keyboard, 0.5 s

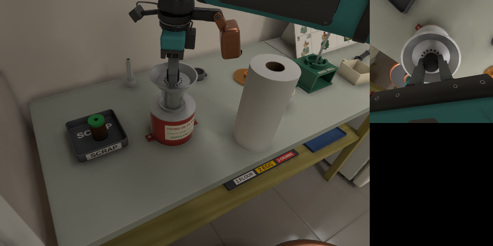R -11 348 522, -1 100 0, 6 0 100, 27. Camera 541, 3 70 71, 100 -5 0

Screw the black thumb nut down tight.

> r1 s1 q4 x27
